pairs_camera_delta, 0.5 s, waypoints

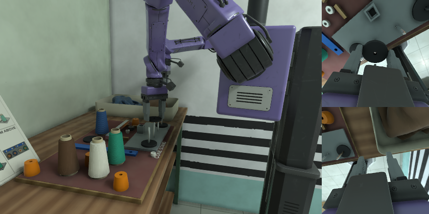R 17 -98 1082, -3 97 23, 22 -22 95, 50. L -27 38 811, -2 97 23, 84 -11 53, 58. Base. Camera 341, 3 -97 -23

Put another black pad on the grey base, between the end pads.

R: position x=+0 y=+0 z=+1 rotation rx=-0.1 ry=+0.2 rz=+0.3 | L: position x=-2 y=+54 z=+13 rotation rx=-0.2 ry=-0.6 rz=-0.1 grip=-7 | base forward=+0 left=+0 turn_left=+0.0
